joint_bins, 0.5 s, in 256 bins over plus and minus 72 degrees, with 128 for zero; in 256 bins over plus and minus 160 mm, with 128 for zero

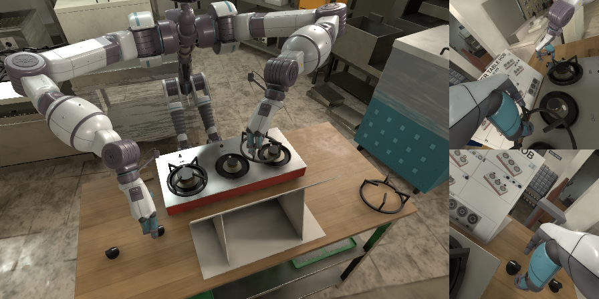R joints 134 57 -118 98 -119 43 -125, 843 -330 57, 6 0 -100, 100 5 6, 35, tips 21 20 153, 21 96 155, 9 54 92. L joints 137 45 -103 105 91 -50 17, 759 68 199, 0 0 -100, -70 71 0, 25, tips 23 -26 153, 22 -86 154, 9 -56 79. Torso joints 404. Base. Camera 1336 -237 817, -68 22 -70, 33 94 -2

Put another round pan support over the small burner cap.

128 128 128 128 128 128 128 74 128 128 128 128 128 128 128 128 128 125 111 126 126 116 132 148 20 128 128 128 128 128 128 128 128 128 128 128 128 128
